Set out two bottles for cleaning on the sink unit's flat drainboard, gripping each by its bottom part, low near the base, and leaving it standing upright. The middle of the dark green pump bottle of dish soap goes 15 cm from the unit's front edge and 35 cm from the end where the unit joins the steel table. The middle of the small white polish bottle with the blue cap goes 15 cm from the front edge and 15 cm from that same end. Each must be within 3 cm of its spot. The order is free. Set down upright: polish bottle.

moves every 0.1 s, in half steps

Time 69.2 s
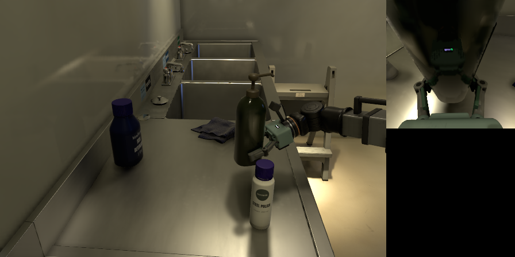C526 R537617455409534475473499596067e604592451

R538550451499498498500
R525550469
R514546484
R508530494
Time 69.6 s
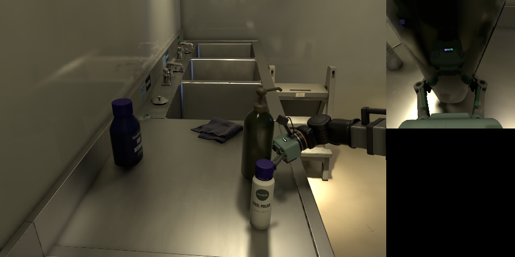C526 R541625450410534474472500596067e608598446

hold
hold
hold
R502502499500500500528
hold
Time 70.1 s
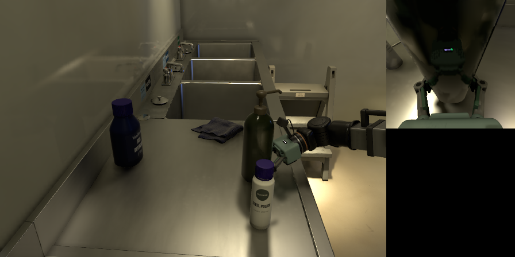C526 R541626449410534474472500596067e608600446

R502500499
hold
hold
hold
R513500504
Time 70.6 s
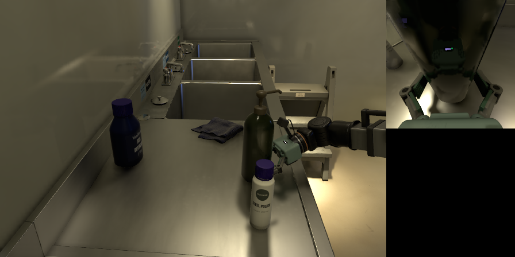C526 R542626449410534474472500596095e608600446

R531498509
R557494516
R575486520
R587476525
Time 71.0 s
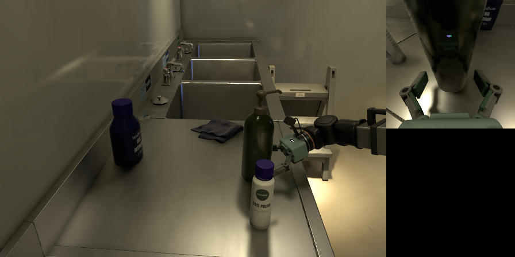C526 R549625451410534474472500596095e614599447

R590462526
R587446525
R582434524
R568438519
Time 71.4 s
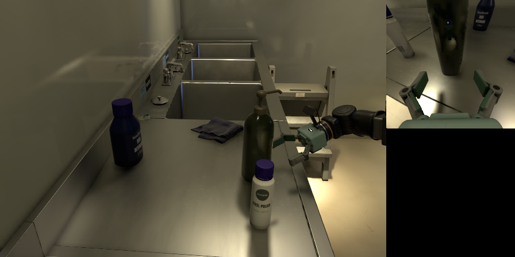C526 R561619455410534474472500596095e626593449

R550450515
R529470508
R513484504
hold
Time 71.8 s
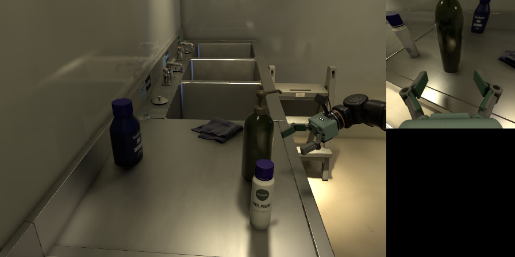C526 R569611457410534474472500596095e631588450

hold
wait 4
R498502501
hold
hold
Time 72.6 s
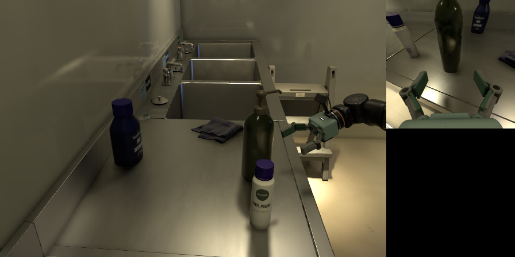C526 R569611457410534474472500596095e631588450

hold
hold
hold
hold
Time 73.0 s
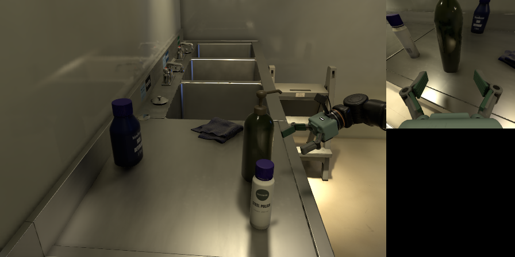C526 R569611458410534474472500596095e631588450

hold
hold
hold
hold
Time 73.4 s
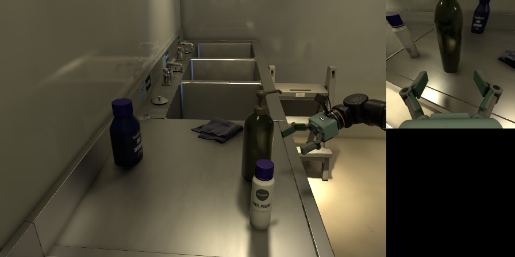C526 R569611458410534474472500596095e631588450

done
